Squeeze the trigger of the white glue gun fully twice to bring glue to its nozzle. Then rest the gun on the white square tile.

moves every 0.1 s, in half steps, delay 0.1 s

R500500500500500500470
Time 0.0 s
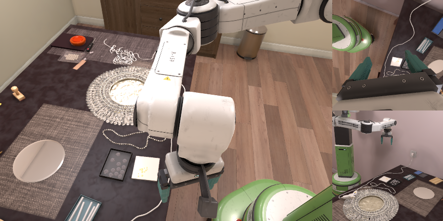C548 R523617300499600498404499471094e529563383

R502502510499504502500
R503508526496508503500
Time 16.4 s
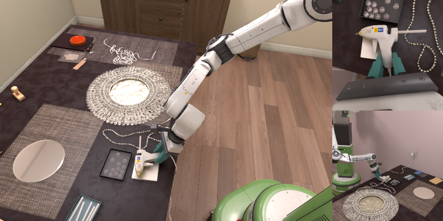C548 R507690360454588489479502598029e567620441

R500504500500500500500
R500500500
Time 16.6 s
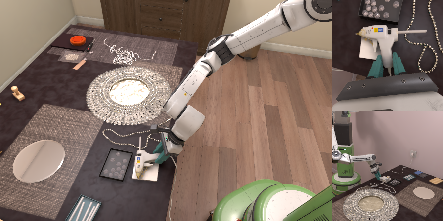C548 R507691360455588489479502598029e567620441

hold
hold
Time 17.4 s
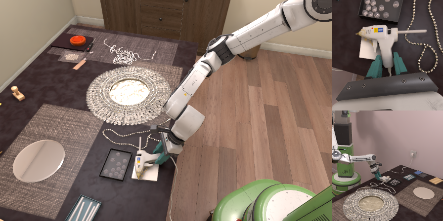C548 R506691360455588489479502598043e567620441

hold
hold
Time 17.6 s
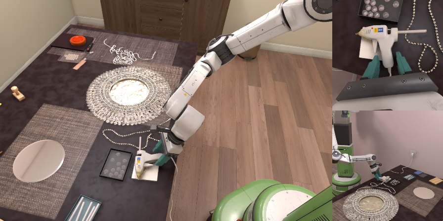C548 R506691360455588489479502598047e567620441

R503494499500500500528
R508484502
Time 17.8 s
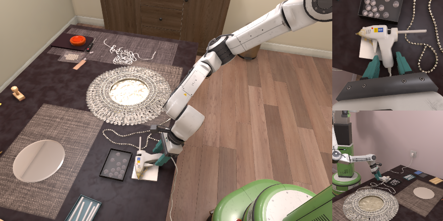C548 R507690360455588489479502598056e567620441

R513470505
R520456505
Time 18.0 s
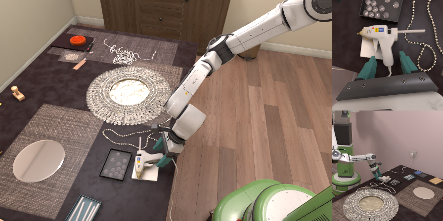C548 R508688360455588489479502598074e567619442

R526444506
R530434506
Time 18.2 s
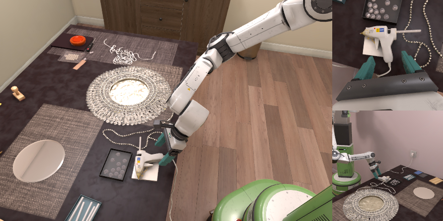C548 R511682361454588488479502598075e567618445

R530432506
R526438506
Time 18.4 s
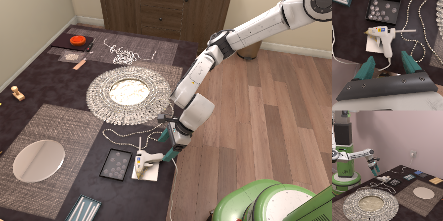C548 R514675362455588488479502598075e568617447

R520450505
R514462503
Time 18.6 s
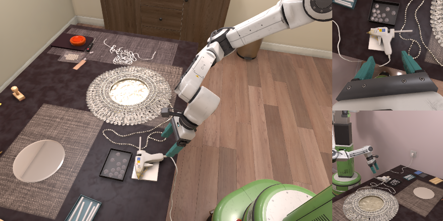C548 R516669362455588488479502598075e567615449

R508474502
hold
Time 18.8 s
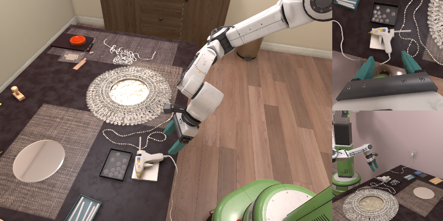C548 R517666362455588488479502598075e567615449

hold
hold
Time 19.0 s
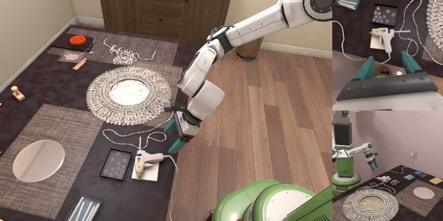C548 R517666363455588489479502598075e567615450

hold
hold
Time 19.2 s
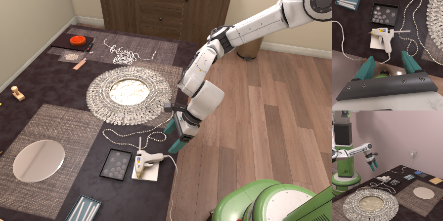C548 R517666363455588489479502598075e567615449

hold
hold
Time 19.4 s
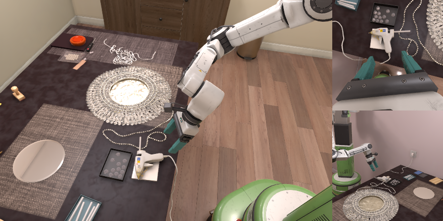C548 R517666363455588489479502598075e567615449

hold
hold
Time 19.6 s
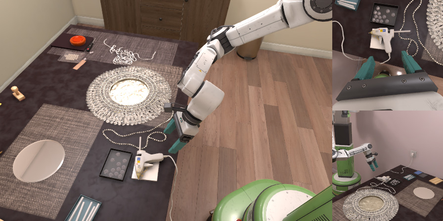C548 R517666363455588489479502598075e567615449

hold
hold
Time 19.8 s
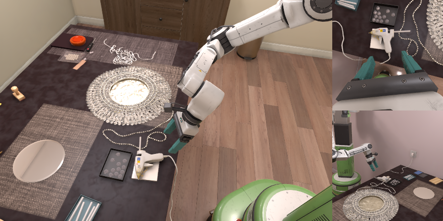C548 R517666363455588489479502598075e567615449

hold
hold
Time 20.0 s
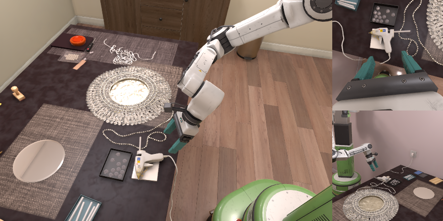C548 R517666363455588489479502598075e567615449

hold
hold
